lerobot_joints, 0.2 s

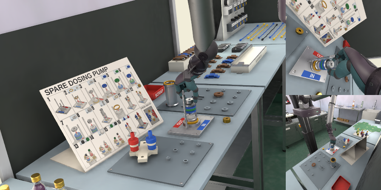R joints -36 83 -25 105 29 -27 12, 487 -2 913, -5 -30 -95, 99 -16 0, 16, tips 16 24 124, 15 67 125, 6 44 64, -10 41 57, -22 41 52. Torso joints 972. Base. Camera -13 1119 1369, 50 -80 -32, -86 -49 -13
{"j1.pos": -36.5, "j2.pos": 82.7, "j3.pos": -24.6, "j4.pos": 105.0, "j5.pos": 29.1, "j6.pos": -26.5, "j7.pos": 12.0, "grip.pos": 17, "thumb_x.pos": 16.2, "thumb_y.pos": 24.0, "thumb_z.pos": 124.2, "index_x.pos": 15.5, "index_y.pos": 67.1, "index_z.pos": 125.2, "middle_x.pos": 6.3, "middle_y.pos": 43.8, "middle_z.pos": 64.0, "ring_x.pos": -9.9, "ring_y.pos": 40.6, "ring_z.pos": 57.4, "little_x.pos": -22.2, "little_y.pos": 40.7, "little_z.pos": 52.0, "t1.pos": 972.0, "forward.pos": 0.0, "left.pos": 0.0, "turn_left.pos": 0.0}

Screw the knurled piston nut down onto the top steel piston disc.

{"j1.pos": -20.9, "j2.pos": 80.5, "j3.pos": -20.2, "j4.pos": 108.4, "j5.pos": -8.2, "j6.pos": -45.4, "j7.pos": 11.8, "grip.pos": 19, "thumb_x.pos": 16.5, "thumb_y.pos": 23.2, "thumb_z.pos": 124.2, "index_x.pos": 15.5, "index_y.pos": 69.1, "index_z.pos": 125.2, "middle_x.pos": 6.3, "middle_y.pos": 43.8, "middle_z.pos": 68.0, "ring_x.pos": -9.9, "ring_y.pos": 40.6, "ring_z.pos": 60.4, "little_x.pos": -21.2, "little_y.pos": 40.7, "little_z.pos": 54.0, "t1.pos": 972.0, "forward.pos": 0.0, "left.pos": 0.0, "turn_left.pos": 0.0}
